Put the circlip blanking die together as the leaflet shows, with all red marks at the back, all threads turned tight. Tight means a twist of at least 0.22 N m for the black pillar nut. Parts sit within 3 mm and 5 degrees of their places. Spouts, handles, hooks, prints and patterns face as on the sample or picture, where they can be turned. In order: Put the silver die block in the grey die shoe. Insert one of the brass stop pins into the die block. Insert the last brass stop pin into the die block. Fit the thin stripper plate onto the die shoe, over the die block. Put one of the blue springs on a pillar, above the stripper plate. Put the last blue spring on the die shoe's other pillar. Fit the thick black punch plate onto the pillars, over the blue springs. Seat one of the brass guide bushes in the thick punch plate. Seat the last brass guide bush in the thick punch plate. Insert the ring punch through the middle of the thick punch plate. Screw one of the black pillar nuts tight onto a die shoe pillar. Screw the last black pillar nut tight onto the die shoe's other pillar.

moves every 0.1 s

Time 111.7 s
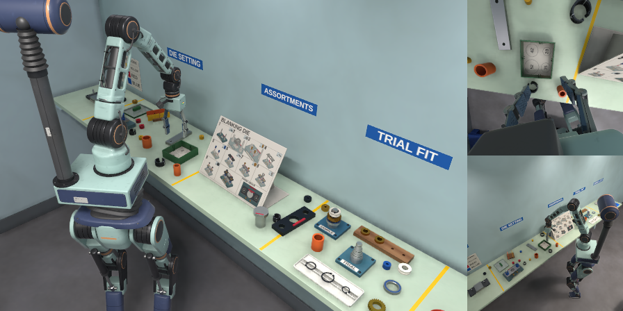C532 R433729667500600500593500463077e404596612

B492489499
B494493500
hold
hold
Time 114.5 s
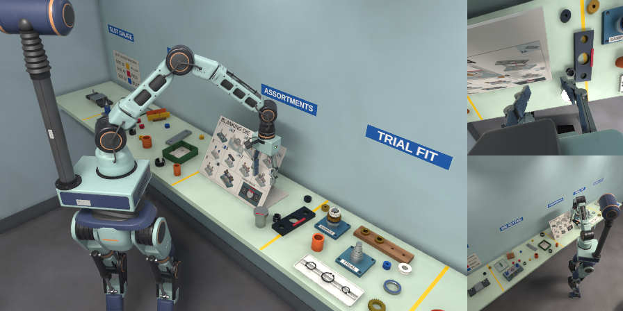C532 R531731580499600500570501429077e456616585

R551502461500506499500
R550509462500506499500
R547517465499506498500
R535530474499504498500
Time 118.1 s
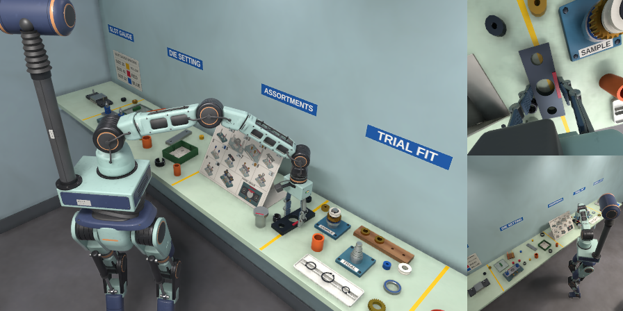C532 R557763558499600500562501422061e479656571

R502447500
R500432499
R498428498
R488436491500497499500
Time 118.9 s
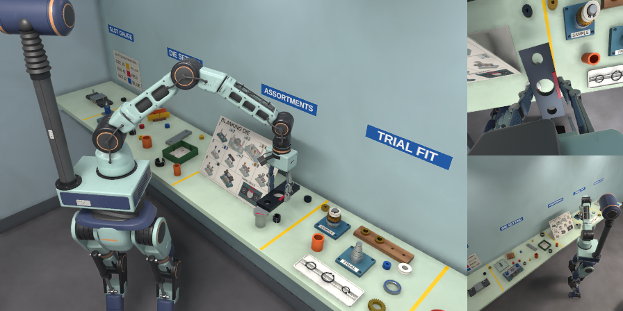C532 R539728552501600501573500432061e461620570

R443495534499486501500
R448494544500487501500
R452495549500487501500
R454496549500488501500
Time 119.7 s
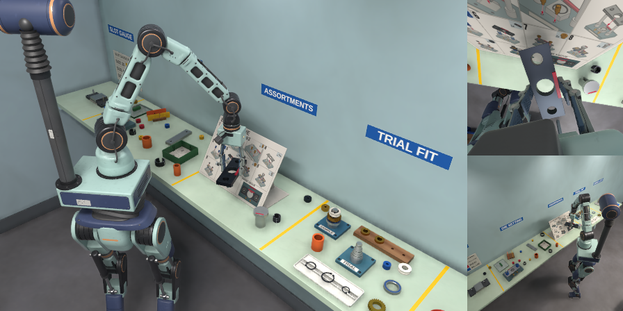C532 R494728593500600499594499466061e433597583

R454496550501488501500
R454496549500489500500
R454496549500488500500
R454495550501488501500
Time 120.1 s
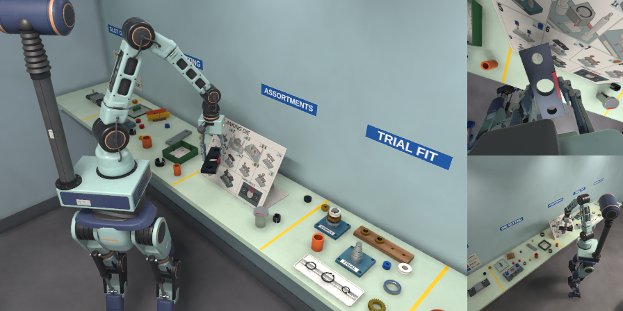C532 R475728614501600499599499483061e422593588

R454496549501488501500
R453496550500488501500
R453496550500488500500
R454496549501489500500
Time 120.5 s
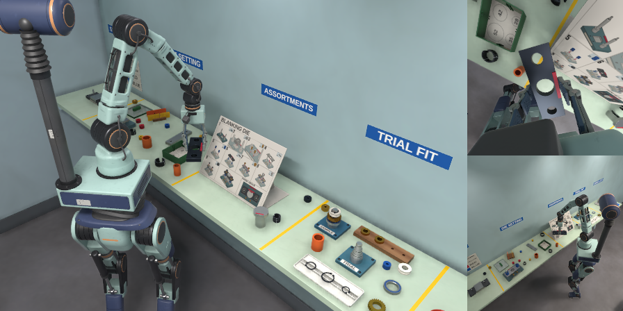C532 R455728635501600499600499501061e414592593

R454496548501489501500
R454496549501488501500
R454496550501488500500
R454496548500488500500
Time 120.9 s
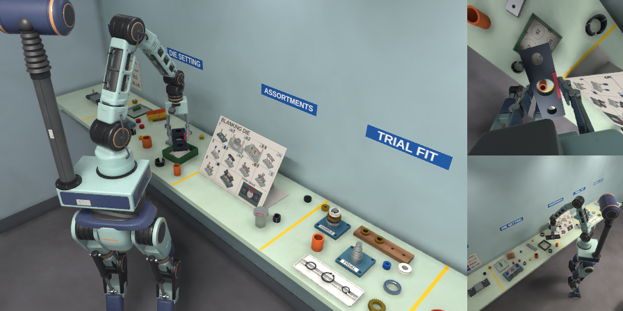C532 R435728657501600499598500518061e410593601

R454495548500488501500
R454495549501488501500
R455496548501489500500
R454496549501489500500
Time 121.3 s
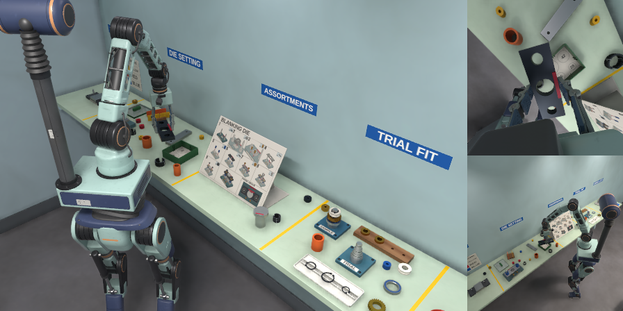C532 R415728678500600498594500535061e406598613

R454496549501488501500
R455495548502488501500
R455495548502489501500
R455495548501489500500
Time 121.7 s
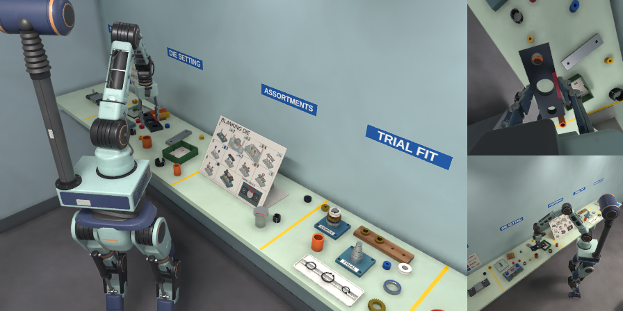C532 R396728699500600499586501551061e401606626

R454495549501488500500
R454495550502488500500
R455495549502489501500
R458494547502489501500
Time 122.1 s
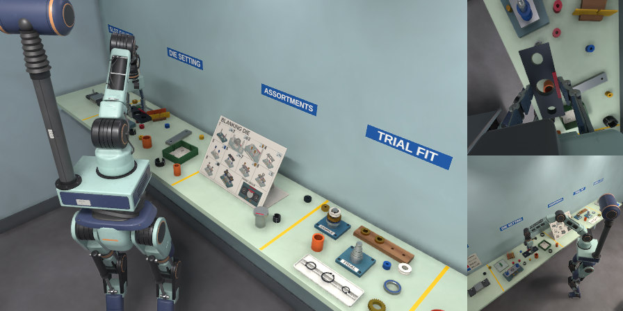C532 R376728720500600498575501566061e393620641

R462494543502490501500
R468494535502492501500
R478494525502495501500
R488493516502497500500
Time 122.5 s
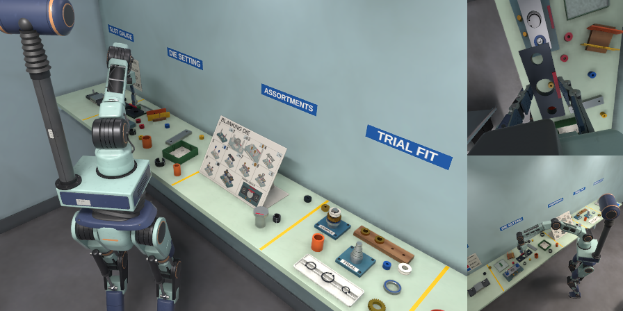C532 R364728734500600499568501574061e385636651

hold
hold
hold
R501494500
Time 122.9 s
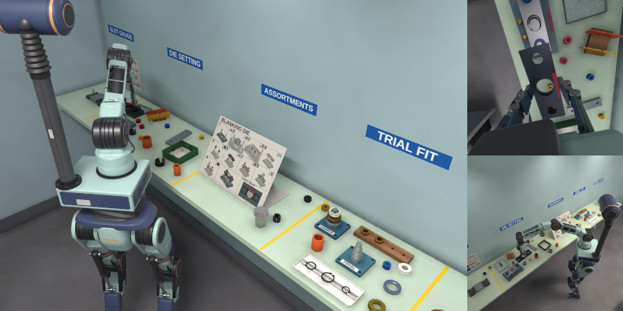C532 R363728735500600499567500574061e384638652

B502502500
B505507500
B511514500
B517521501
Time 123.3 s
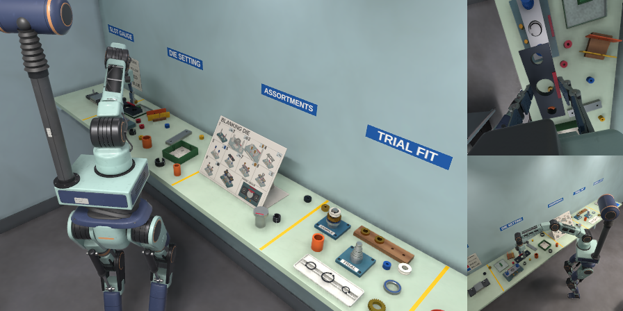C532 R360728738500600500567500574061e382638654

B521527501
B524530501
B526533500
B527533500
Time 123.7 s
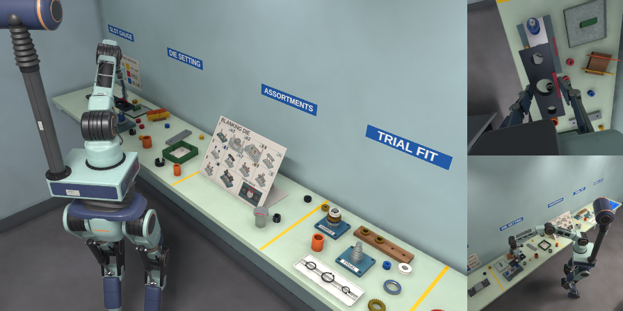C532 R347728750500600499567500574061e370638666

B526532501
B523528501
B519524500
B514518500
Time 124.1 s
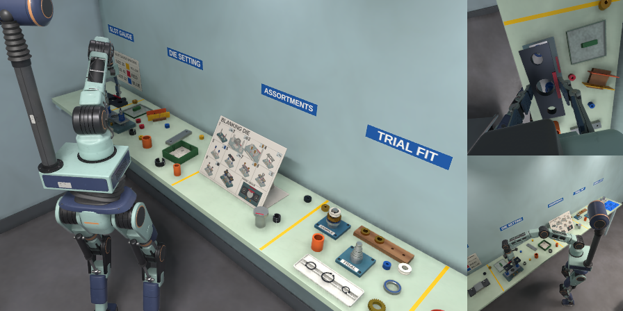C532 R337728760500600499567500574061e358638677

B509511500
hold
hold
hold
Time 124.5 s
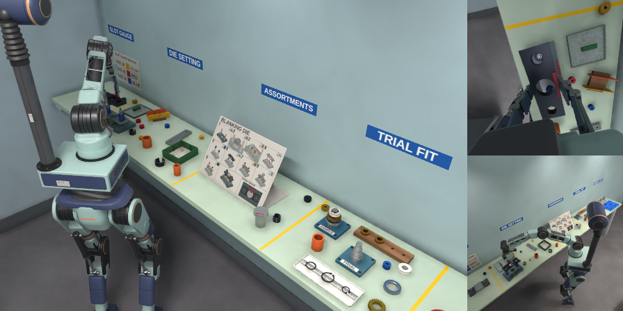C532 R335728763500600499567500574061e356638680

hold
hold
hold
R500496499
R500500500
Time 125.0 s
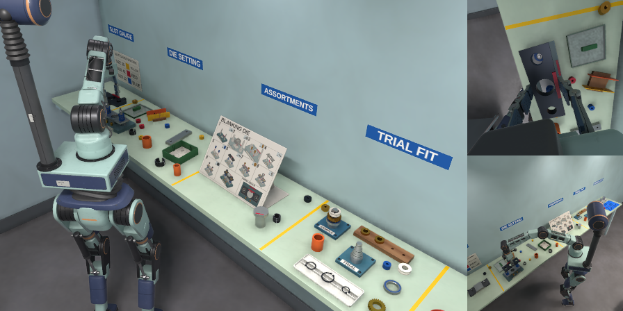C532 R335728763500600500567500574061e356638680

R501505501
R501503501501500500500
R501499500
hold
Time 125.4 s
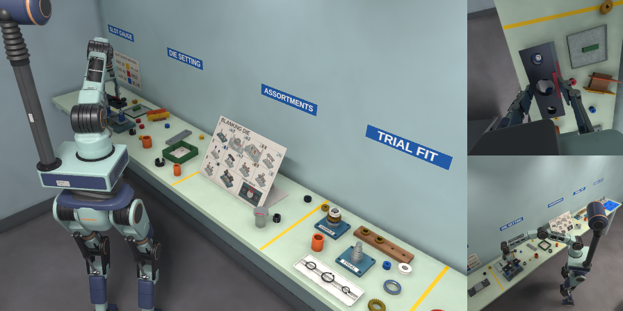C532 R335731764500600500567500574061e356639680

hold
hold
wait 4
R500494498
hold
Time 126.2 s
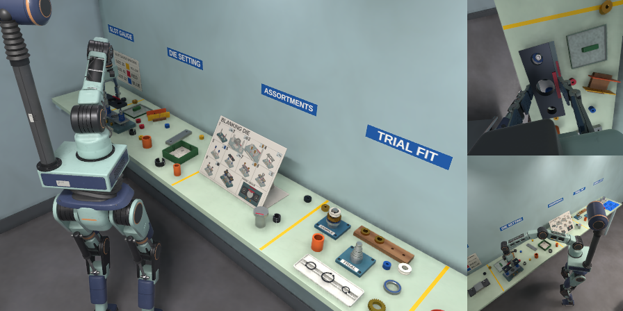C532 R335731763500600500567500574061e356639680

R500494498
hold
hold
R500501499
R500508500
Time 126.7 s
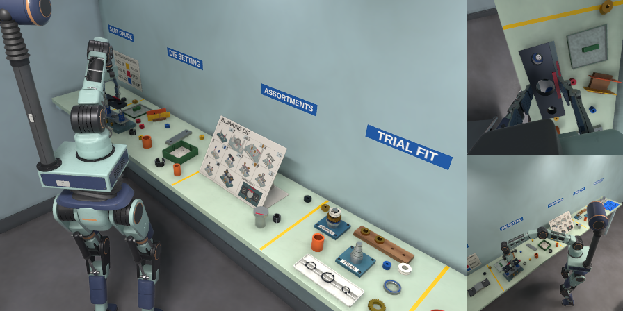C532 R335732763500600500567500574061e356639680

R500512499
R500510500
R500508499
R500509499
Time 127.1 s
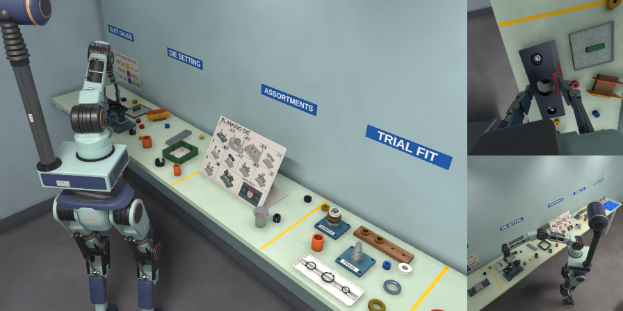C532 R335738763500600500567500574061e356642682

R500508499
R500504500
R500499499
R500497499
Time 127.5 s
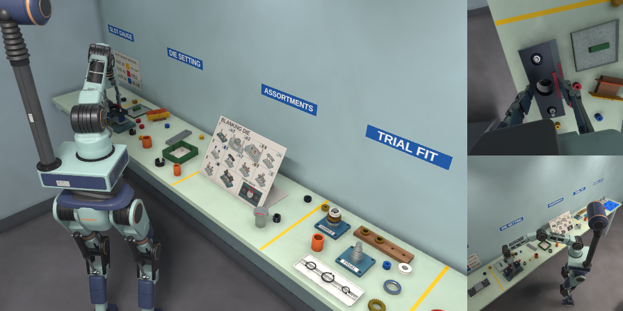C532 R335743763500600500567500574061e356644682

hold
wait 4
R500494500
hold
hold
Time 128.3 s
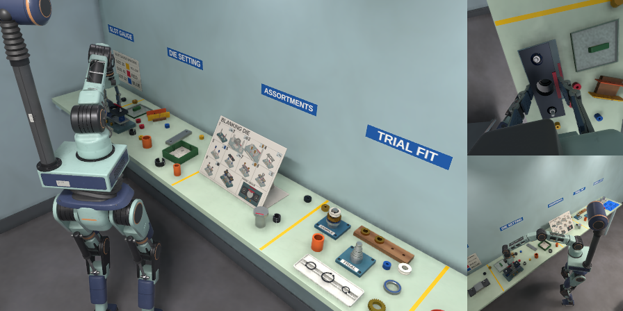C532 R335742763500600500567500574061e356644682

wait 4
R500496499
R500498500
hold
hold
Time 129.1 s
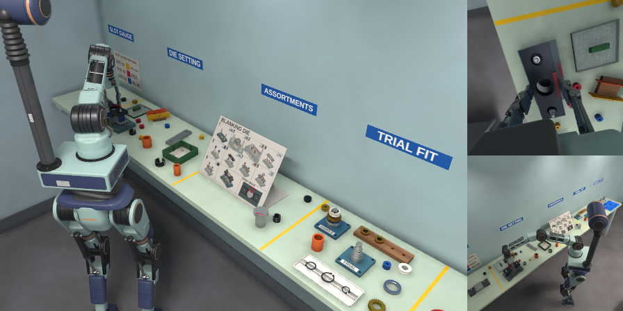C532 R335743764500600500567500574061e356645683

hold
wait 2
R500500499500500500510
R500500499500500500509
hold
